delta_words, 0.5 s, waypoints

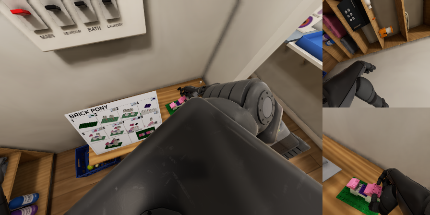R 150 614 392, -28 95 -11, -45 -3 89, 16, tips 18 25 107, 18 67 107, 7 45 64, -10 43 56, -22 41 51. L -634 309 79, -52 -14 84, 81 -40 44, 96, tips 15 12 123, 21 -106 124, 4 -106 125, -13 -107 122, -28 -104 102. Base. Head -44 62. Camera 1437, 0 88 47, 100 0 0

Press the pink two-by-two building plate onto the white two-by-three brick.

R down 3 away 1 tipaway 0 close 15t499509497i502490496m500500499r500500500l500500500 L away 1 tipaway 0 B500500500 E501500
